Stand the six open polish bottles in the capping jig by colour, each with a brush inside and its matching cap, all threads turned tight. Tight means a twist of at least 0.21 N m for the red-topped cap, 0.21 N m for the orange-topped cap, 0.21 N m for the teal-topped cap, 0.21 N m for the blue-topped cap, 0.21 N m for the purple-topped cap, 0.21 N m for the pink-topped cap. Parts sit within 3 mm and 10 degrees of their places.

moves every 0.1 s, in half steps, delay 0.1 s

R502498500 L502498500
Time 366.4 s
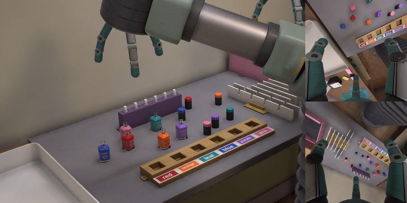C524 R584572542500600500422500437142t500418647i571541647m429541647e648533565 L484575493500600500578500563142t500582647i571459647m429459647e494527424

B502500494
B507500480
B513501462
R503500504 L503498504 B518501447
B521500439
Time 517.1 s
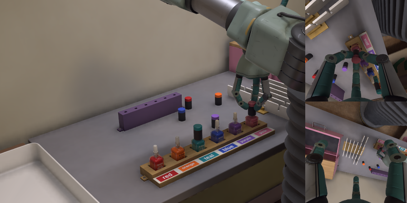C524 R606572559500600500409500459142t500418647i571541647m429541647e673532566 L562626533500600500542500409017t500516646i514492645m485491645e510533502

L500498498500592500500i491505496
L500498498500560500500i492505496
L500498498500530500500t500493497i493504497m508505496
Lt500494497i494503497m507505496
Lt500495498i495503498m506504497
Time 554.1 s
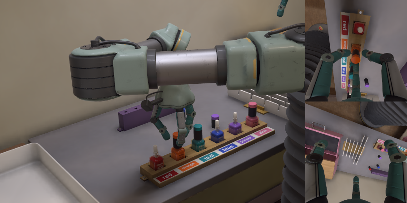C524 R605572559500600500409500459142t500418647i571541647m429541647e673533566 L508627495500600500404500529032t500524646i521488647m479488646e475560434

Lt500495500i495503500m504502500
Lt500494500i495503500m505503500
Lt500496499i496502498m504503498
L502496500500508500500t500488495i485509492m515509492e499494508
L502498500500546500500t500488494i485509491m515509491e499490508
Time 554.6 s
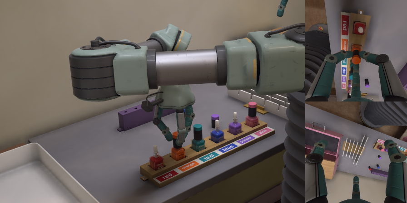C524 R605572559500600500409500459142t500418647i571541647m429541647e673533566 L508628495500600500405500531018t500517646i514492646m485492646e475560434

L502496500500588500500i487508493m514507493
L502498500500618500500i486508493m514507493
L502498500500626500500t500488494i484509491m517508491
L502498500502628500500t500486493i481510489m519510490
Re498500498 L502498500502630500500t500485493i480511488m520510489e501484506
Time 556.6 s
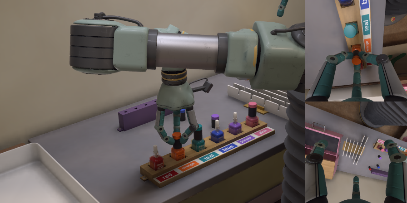C524 R605572559500600500409500459142t500418647i571541647m429541647e673532566 L509628495500600500576500435016t500516646i511490645m483495646e475549437

L502498498500554500500i489512492m521503491e498504500
L499498496500550500500
L500498498500548500500t500489495i493515493m521501491
L500498498500544500500
L500498500500540500500i494517493m520498492
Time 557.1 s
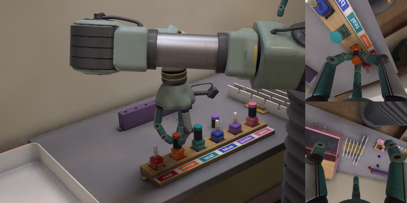C524 R605572559500600500409500459142t500418647i571541647m429541647e673532566 L509628495500600500546500411016t500516646i509488645m483497645e475549437

L500498500500532500500t499490495i495518493m520496493
L502496500500526502500t499490495i496519493m519494493
Li496520493
Lt499490496m518493494
L502498500502504500500t499490496i496520493
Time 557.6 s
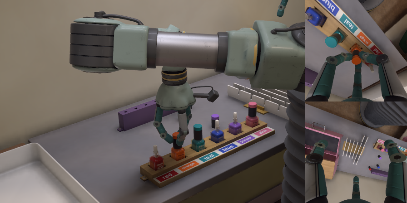C524 R605572559500600500409500459142t500418647i571541647m429541647e673532566 L508628495500600500531500405016t500516646i509487645m484498645e475548437

Lt499490495
Lt499491495i497519493m517493494
L502496500500502500500t499493497i495511496m511499496
Lt500498499i499505499m504499499
Lt500501500i501500500m500499500
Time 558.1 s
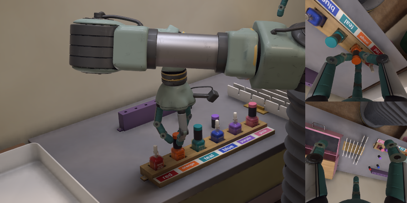C524 R605572559500600500409500459142t500418647i571541647m429541647e673532566 L508628495500600500530500405017t500517646i509486645m483499645e475549436

Lt500502500i503500500m499497500
Lt500503500i504499500m498496500
L502496498t500504500i505499500m497496500
L502492498500496500500t500506500i509499501m496493501
L502472498500478500500i508501501m497494501
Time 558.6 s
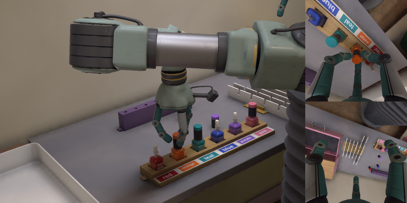C524 R605572559500600500409500459142t500418647i571541647m429541647e673532566 L508628495500600500530500405027t500523646i515485646m479494646e475548436

L503450504500456500500i507501501m498494501
L506444529500428500500i504501500
L509452561500406500500i502501500m500498500
L511468591498386500500m500499500
L512480607498374500500
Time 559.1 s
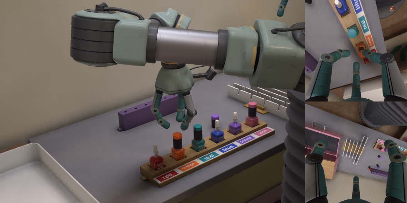C524 R605572559500600500409500459142t500418647i571541647m429541647e673532566 L509618504500600500577500436034t500525646i521487646m478488646e476545444

L514488609500368500500
L514492607502368502500
L513494603502368502500e529508601
L512496605500368500500e533508598
L512500607502366500500
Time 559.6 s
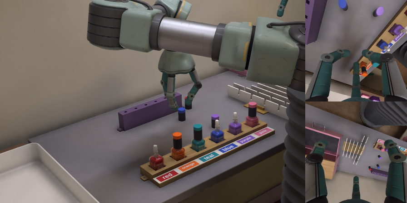C524 R605572559500600500409500459142t500418647i571541647m429541647e673532566 L511617529500600499594500533034t500525646i522487646m478488646e481546467

L512502611502366502500
L513508617500368502500
L513516615500378502500
L511538589502410500500
L508558555502448502500
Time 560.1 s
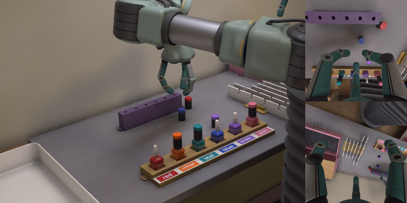C524 R606573560500600500409500459142t500418647i571541647m429541647e673532566 L514620555500600499527501596034t500525646i522487646m478488646e492552488

L503566522502478502500
L501558506
L500538498
hold
hold
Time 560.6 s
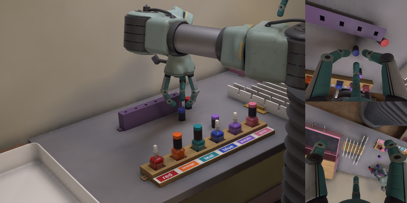C524 R605572559500600500409500459142t500418647i571541647m429541647e673532566 L514632558500600500517500598034t500525646i522487646m478488646e494559491

hold
hold
hold
hold
hold
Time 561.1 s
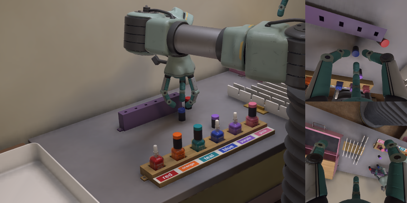C524 R606572559500600500409500459142t500418647i571541647m429541647e673532566 L514632558500600500518500598034t500525646i522487646m478488646e494559491

hold
L500496498
hold
hold
L503510495
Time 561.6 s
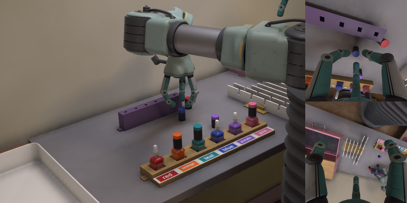C524 R606572559500600500409500459142t500418647i571541647m429541647e673532566 L514632558500600500518500598034t500525646i522487646m478488646e494559491

L505520493
L505528493
L501526496
L502520498
L502514498
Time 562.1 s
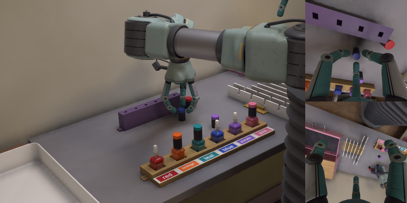C524 R605572559500600500409500459142t500418647i571541647m429541647e673532566 L514637557500600500518500598034t500525646i522487646m478488646e494562491

hold
hold
hold
L502498498t500497500i497502500m503501500
L502500498t500496500m504502500
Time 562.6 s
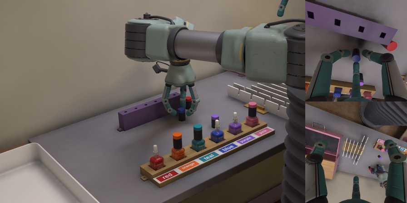C524 R606572559500600500409500459142t500418647i571541647m429541647e673532566 L514639557500600500518500598034t500525646i521487646m478488646e494563491

Lt500496500i496503500m504502500
Lt500496500i496502500m504502500
Lt500496500i496502500m504502500
Lt500493498i491505496m509505496
Lt500498500i499501500m501501500
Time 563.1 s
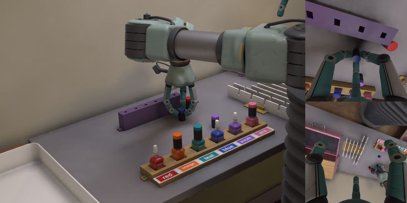C524 R605572559500600500409500459142t500418647i571541647m429541647e673532566 L514639557500600500518500598019t500518646i515491646m485491646e494563491

L500492498t500497499i495503498m505503498
L500472498t500491496i489507495m511506495
L502446498t500488494i485509492m515508492
L502412498t500490495i488507493m512506493
L504390497500496500500t500492497i490506495m509505495
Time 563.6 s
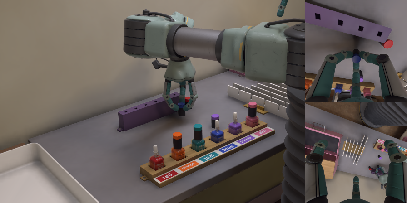C524 R605572559500600500409500459142t500418647i571541647m429541647e673532566 L514631557500600500517500598016t500517646i514491646m487492645e494559491

L506390487500480500500t500493497i491506495m508505496
L514408474500456500500
L522438454500422500500t500493497i492506495m508504496
L529464439500394500500t500494497i492505496m507504496
L534482430500378498500i493505496
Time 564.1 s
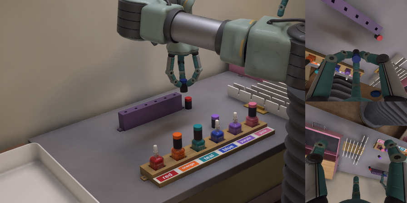C524 R606572559500600500409500459142t500418647i571541647m429541647e673532566 L518613551500600500476499597017t500517646i514492646m486492645e491549485

L534490430500374498500m507504497
L534494432498372498500t500493497i491506495m508504496
L533496434498370500500t500491496i490507494m510505495
L533498434498370500500
L533498434500370500500
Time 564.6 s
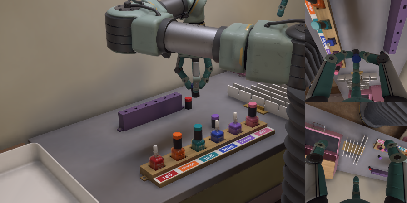C524 R605572559500600500409500459142t500418647i571541647m429541647e673532566 L524612537500600500409500542017t500517646i514492645m486492645e486553479

L533500434500372500500
L534502432500372500500
L534506430498372500500m510506495
L536510428500374498500
L531514439500398498500
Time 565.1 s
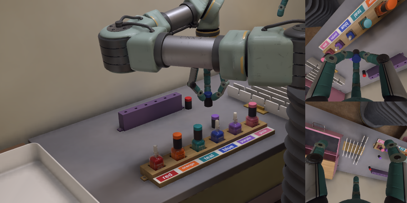C524 R605572559500600500409500459142t500418647i571541647m429541647e673532566 L533613520500600500421500438017t500517646i514492645m486493645e483563472

L525520452500428500500
L516516471498462500500
L508510487
hold
hold
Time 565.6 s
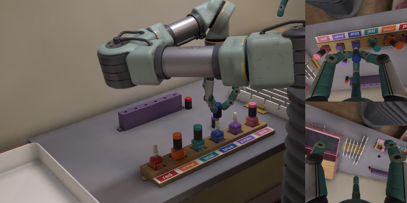C524 R605572559500600500409500459142t500418647i571541647m429541647e673532566 L536617514500600500446500416017t500517646i514492645m486493645e482569470

hold
hold
hold
L500502500
L500508500
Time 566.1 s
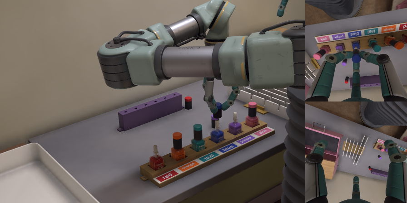C524 R605572559500600500409500459142t500418647i571541647m429541647e673532566 L536617514500600500446500416017t500517646i514492645m486493645e482569470

L500518500
L502528500
L502534500
L502534500
L502526498
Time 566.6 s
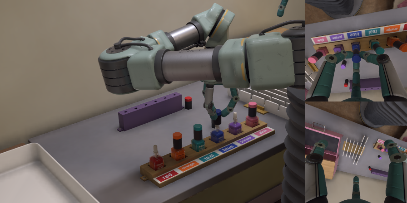C524 R605572559500600500409500459142t500418647i571541647m429541647e673532566 L536623514500600500446500416017t500517646i514492645m486493645e483573470

L502516498502506500500
L502508498502544500500
L502502498500588500500
L502500498500620500500
L502500498500630500500t500490496i490508495
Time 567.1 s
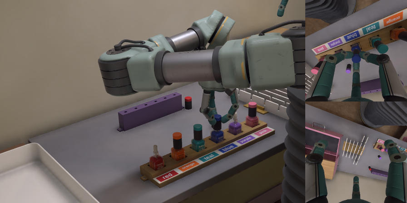C524 R606572559500600500409500459142t500418647i571541647m429541647e673532566 L536626514500600500415500447017t500517646i514492645m486493645e482571469

L500500498500632500500
L500500498500632500500
L500500498500632500500
L502500498500632500500
L502500498500632500500t500492496i491508495m508505496
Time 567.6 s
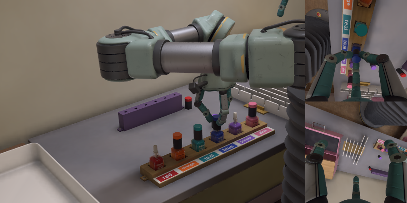C524 R606572559500600500409500459142t500418647i571541647m429541647e673532566 L536626514500600500411500545016t500517646i514491646m486492645e482564470

L502500498500632500500i492508495
L502500498500630500500t500493497
L502500498500630500500
L500498498500630500500t500492496i491508495m509505496
L500498498500632500500e503466504
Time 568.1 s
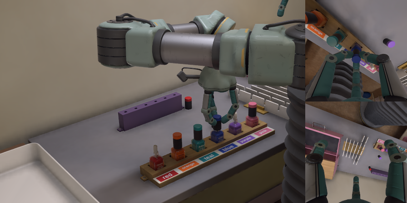C524 R606572559500600500409500459142t500418647i571541647m429541647e673532566 L536626514500600500482500598017t500517646i514492645m486492645e482558470

L500500500500632500500
L502500500500632500500
L502498500500632500500t500490496i490508494m510506495
L502500500500632500500i489508494
L502500498500630500500
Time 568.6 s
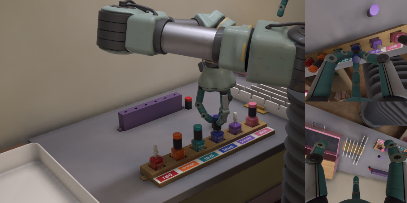C524 R605572559500600500409500459142t500418647i571541647m429541647e673532566 L536626514500600500581500558016t500517645i514492645m486492646e483550471

L502500498500630500500e507472509
L502500498500630500500
L502500500500632500500t500491496i491508495m509505495
L502500498500632500500
L502500498500632500500t500492496i492508495m508505496
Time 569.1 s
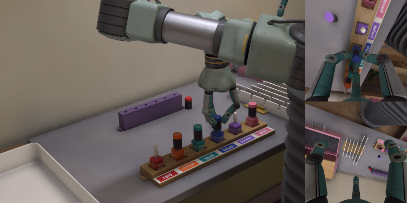C524 R605572559500600500409500459142t500418647i571541647m429541647e673532566 L536626514500600500592500461016t500517646i514492646m486492645e484544473

L502500498500632500500
L502500498500626500500
L502498498498604500500t500491496i490508495m509506496
L502500498498576500500t500490496i489508494m510506495
L502498500500544500500
